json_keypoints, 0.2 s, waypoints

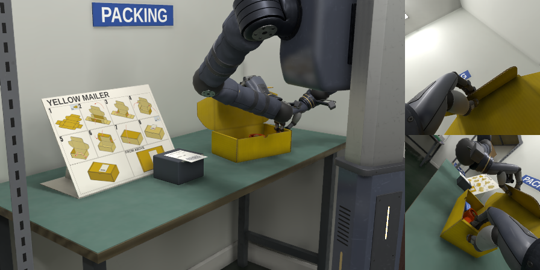R 545 -185 70, 13 38 -91, -11 92 37, 4, tips 14 37 123, 22 55 125, 6 57 125, -11 43 56, -22 42 51. L 583 -38 234, 95 15 -28, -27 -4 -96, 3, tips 15 -38 124, 23 -56 125, 6 -56 127, -10 -43 56, -22 -42 51. Base. Camera -951 845 486, 88 -41 -23, -42 -91 0
{"right": {"points": [529.3, -231.1, 179.8, 546.5, -196.0, 65.7, 543.9, -174.1, 74.5], "thumb": [14.1, 37.1, 123.3], "index": [22.1, 55.0, 125.1], "middle": [6.1, 56.7, 125.3], "ring": [-10.5, 42.8, 55.8], "little": [-22.0, 41.8, 51.1]}, "left": {"points": [469.4, -56.7, 267.5, 580.2, -38.7, 223.6, 586.3, -37.7, 245.2], "thumb": [14.8, -38.0, 123.6], "index": [22.7, -55.6, 125.4], "middle": [6.1, -55.5, 126.6], "ring": [-10.3, -43.3, 55.9], "little": [-22.5, -42.1, 50.9]}, "base": [0.0, 0.0, 0.000]}

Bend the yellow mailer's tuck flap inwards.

{"right": {"points": [530.9, -231.0, 176.7, 547.5, -193.9, 63.3, 545.3, -175.5, 70.8], "thumb": [20.9, 76.9, 100.4], "index": [19.0, 31.7, 113.2], "middle": [4.5, 33.8, 111.3], "ring": [-10.8, 43.1, 55.3], "little": [-21.2, 40.9, 51.9]}, "left": {"points": [466.0, -57.4, 254.4, 575.2, -39.6, 204.9, 584.5, -38.2, 237.6], "thumb": [14.8, -30.0, 123.6], "index": [22.7, -61.6, 125.4], "middle": [6.1, -63.5, 125.6], "ring": [-10.3, -42.3, 57.9], "little": [-22.5, -41.1, 51.9]}}
